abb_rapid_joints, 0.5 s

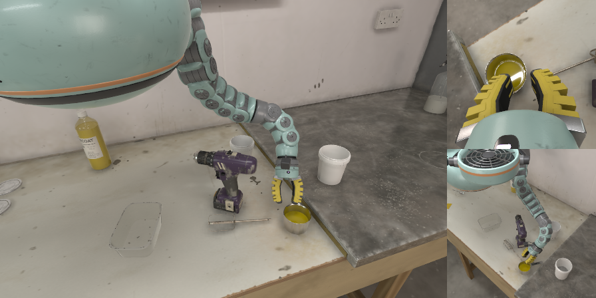R joints 77 4 -14 14 111 27 107, 286 -284 46, -59 -24 -77, -37 93 -1, 29. Torso joints 882. Camera -262 -395 575, 73 43 -54, 48 -88 -5
MoveAbsJ [76.7,3.7,-13.9,14.2,111.3,26.7,107.3], vmax, fine, tool0;
g_MoveTo 29.2;
Set_torso [881.7];

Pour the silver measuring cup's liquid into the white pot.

MoveAbsJ [79.9,5.9,-10.6,9.0,113.7,23.3,117.7], vmax, fine, tool0;
g_MoveTo 27.7;
